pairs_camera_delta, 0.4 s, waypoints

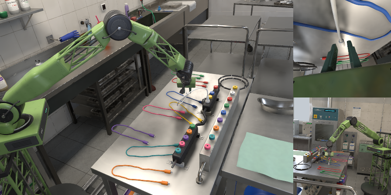R 269 -36 1516, 20 51 84, -97 -2 25, 28. Base. Camera 829, -12 -84 -53

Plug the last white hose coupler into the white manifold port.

position x=+3 y=+8 z=+12 rotation rx=+0.4 ry=-0.1 rz=-0.1 | base forward=+0 left=+0 turn_left=+0.0
